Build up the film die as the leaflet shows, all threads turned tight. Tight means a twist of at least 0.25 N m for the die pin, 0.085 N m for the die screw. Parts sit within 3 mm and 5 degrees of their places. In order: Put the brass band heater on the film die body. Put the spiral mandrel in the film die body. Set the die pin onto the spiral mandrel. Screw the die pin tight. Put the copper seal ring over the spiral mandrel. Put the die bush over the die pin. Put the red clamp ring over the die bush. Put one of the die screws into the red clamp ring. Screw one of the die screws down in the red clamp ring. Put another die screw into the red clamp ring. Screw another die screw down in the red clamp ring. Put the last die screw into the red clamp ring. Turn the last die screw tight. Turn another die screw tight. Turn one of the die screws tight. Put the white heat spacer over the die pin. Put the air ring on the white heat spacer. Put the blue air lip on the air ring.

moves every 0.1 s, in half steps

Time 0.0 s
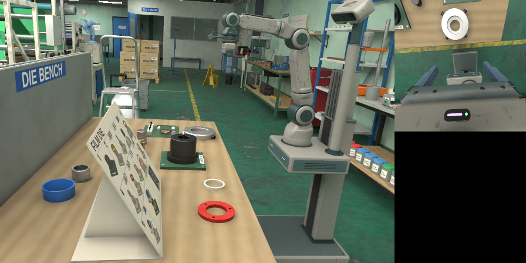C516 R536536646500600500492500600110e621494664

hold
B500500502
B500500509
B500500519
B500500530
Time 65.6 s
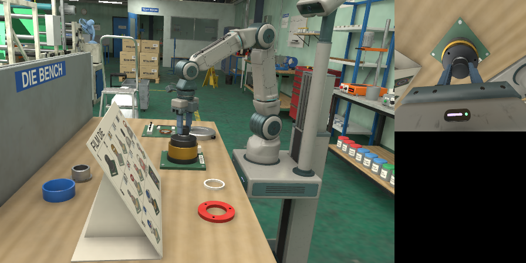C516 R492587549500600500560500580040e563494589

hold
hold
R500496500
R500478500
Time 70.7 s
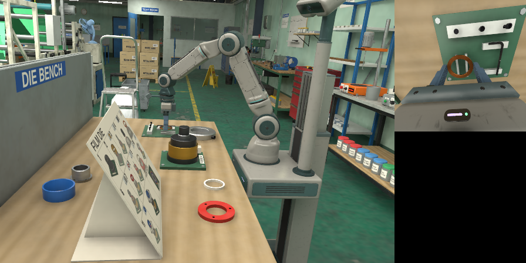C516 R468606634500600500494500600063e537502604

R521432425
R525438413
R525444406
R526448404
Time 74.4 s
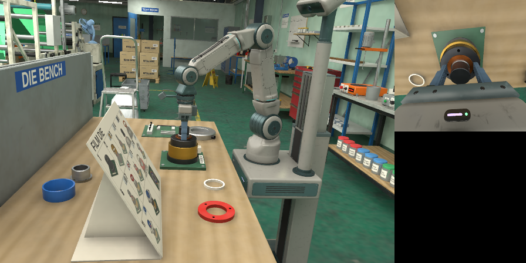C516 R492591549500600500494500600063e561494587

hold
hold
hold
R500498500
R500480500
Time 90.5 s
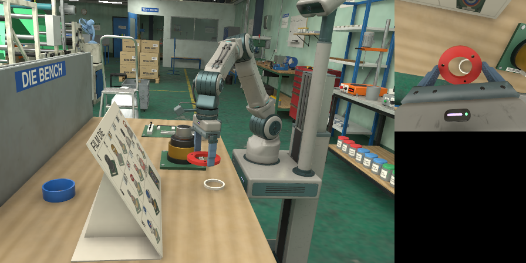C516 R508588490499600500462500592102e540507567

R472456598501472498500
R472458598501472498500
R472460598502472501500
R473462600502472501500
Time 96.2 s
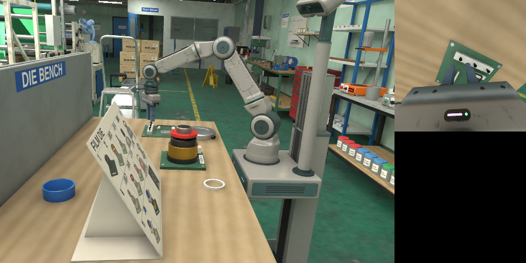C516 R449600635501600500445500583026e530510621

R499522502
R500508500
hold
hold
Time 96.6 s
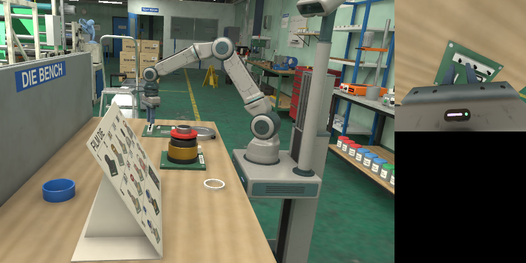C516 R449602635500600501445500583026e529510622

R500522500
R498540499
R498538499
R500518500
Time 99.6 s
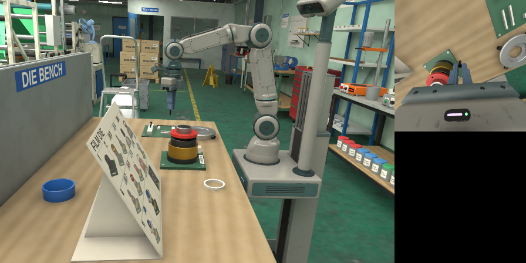C516 R478571578499600501541500591009e562494597

R553484399498550499500
R551488398498548499500
R550492400498544499500
R550500400500540500500
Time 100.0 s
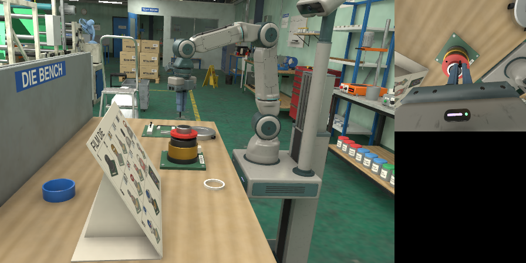C516 R489568557500600500570500572009e567493594

R549508404500534500500
R540522422499526502500
R527534445497520500500
R514540473
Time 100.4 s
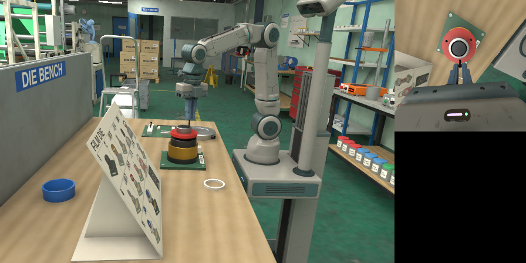C516 R497572541499600500582501557009e567493591

R505536491
R500522500500500500500
hold
hold
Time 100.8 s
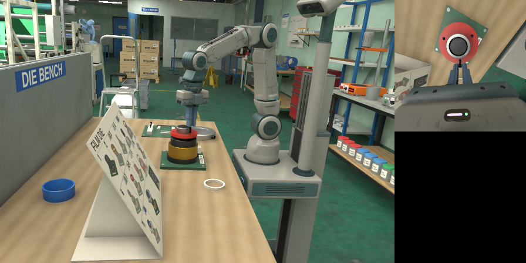C516 R498577540500600500583500555009e565493591

hold
R499500502
R499504502
R499512502
R500518500
R500524500
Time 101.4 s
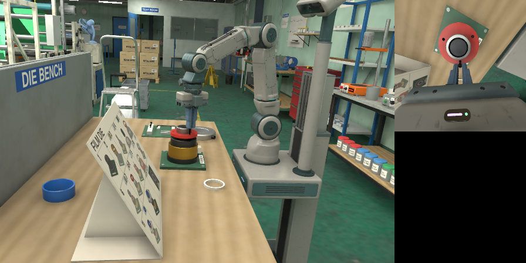C516 R498580540500600500583500555009e564493591

R500526500
R500524500
R500518500
R500510500
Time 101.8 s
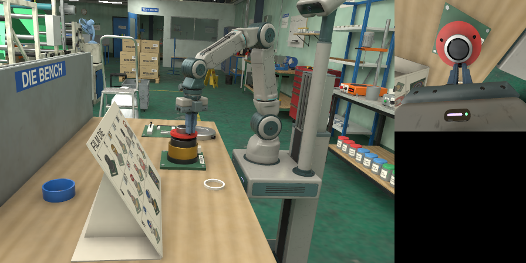C516 R498584540500600500583500555009e563494590

hold
hold
R500500500500500500510
R500500500500500500505
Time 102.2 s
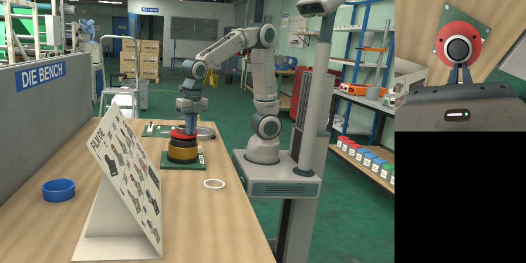C516 R498585540500600500583500555019e562494590

hold
hold
hold
hold
hold
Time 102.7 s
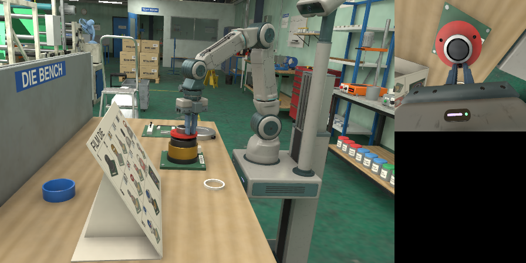C516 R498585540500600500583500555014e562494590

hold
R494502501
R483506502
R485506496
R497504485
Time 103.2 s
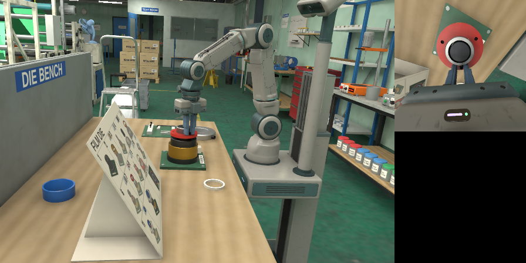C516 R497586540500600500583499555016e560494590

R510502480
R523500493
R519500512
R504498528
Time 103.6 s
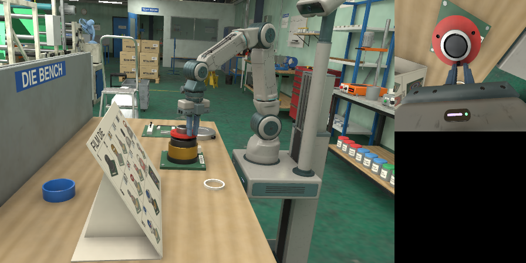C516 R500586539499600500583501556016e563494590

R486500525
R472500514
R479500491
R495500474e478504498
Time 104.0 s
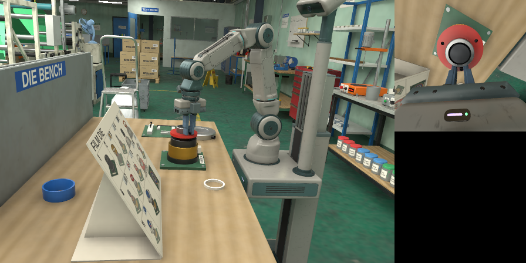C516 R496586541500600500583500555016e561494590

R514500475
R523500493
R519500512
R505498526
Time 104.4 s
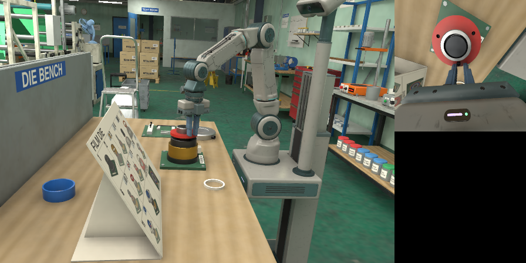C516 R500586539499600500583501556016e563494591

R486498525
R474498510
R480500490
R498500473
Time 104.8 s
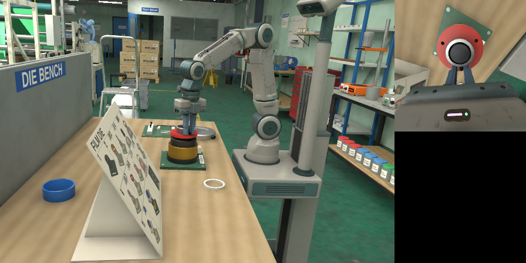C516 R496586541500600500583500555016e560494591

R513500477
R522500494
R517500514
R505498526
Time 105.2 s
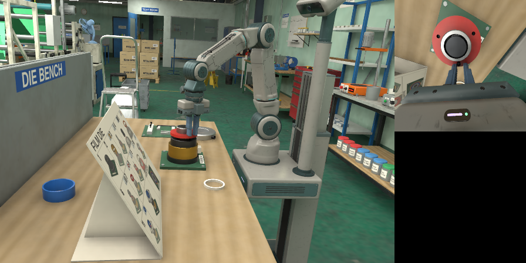C516 R499586539499600500583501556016e563494591

R487500523
R474500510
R480500490
R498500473
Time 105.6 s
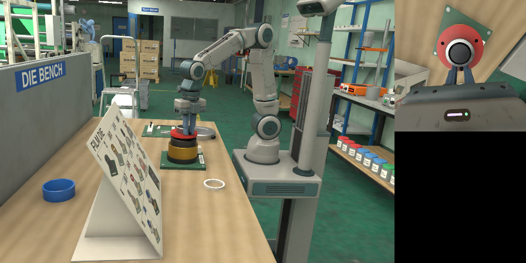C516 R496586541500600500583500555016e560494590

R513500477
R523500493
R517500514
R505498526
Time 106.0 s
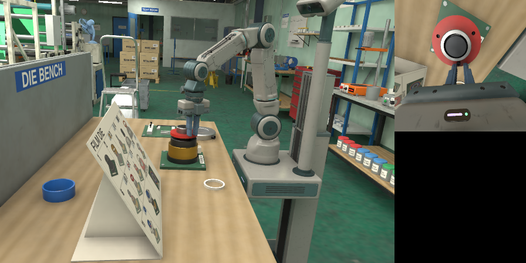C516 R500586539499600500583501556016e563494590

R486498525
R474498510
R480500490
R498502473
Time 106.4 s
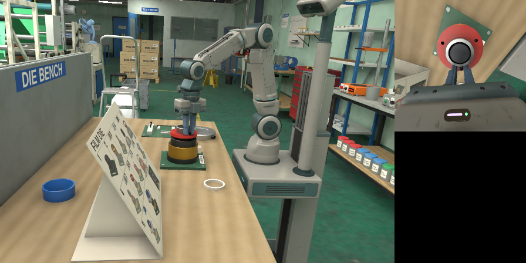C516 R496586541500600500583500555016e560494590

R513500477
R523500493
R517500514
R504500528
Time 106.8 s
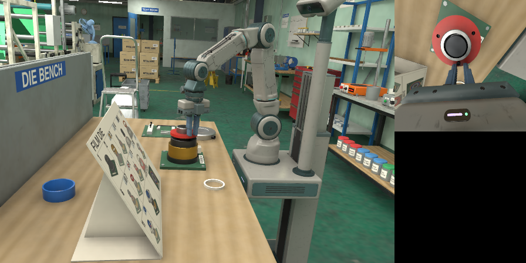C516 R499586539499600500583501556016e563494590

R487500523
R478500508
R480500490
R495500474
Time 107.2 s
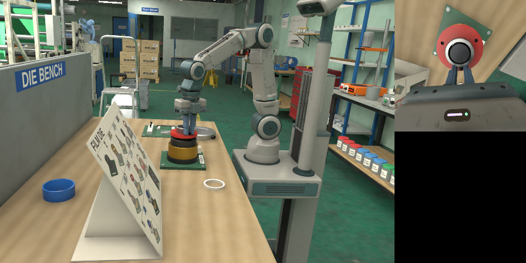C516 R496586541500600500583500555016e560494590

R513500477
R525500491
R519500512
R504498528
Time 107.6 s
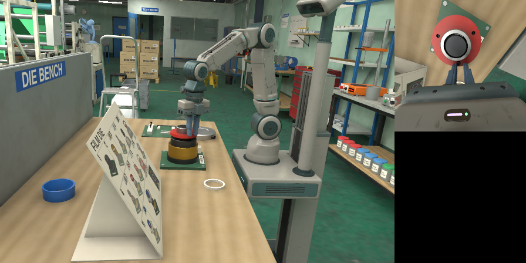C516 R500586539499600500583501556016e563494590

R486500525
R473500512
R480500490
R497500475
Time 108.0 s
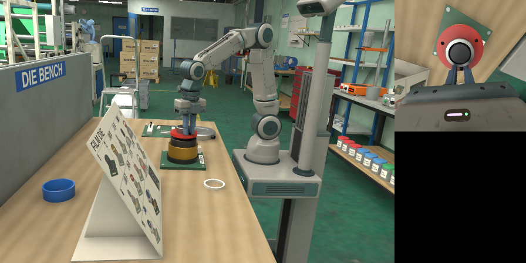C516 R496586541500600500583500555016e560494590

R513500477
R525500491
R520500510
R505498526
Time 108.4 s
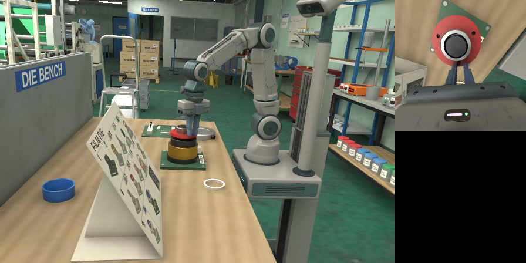C516 R500586539499600500583501556016e563494590

R486498525
R473500512
R480500490
R498500473
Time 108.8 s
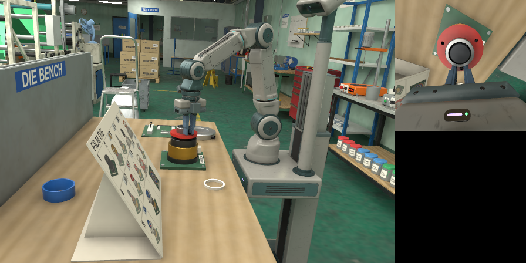C516 R496586541500600500583500555016e560494590

R513500477
R523500493
R517500514
R505498526
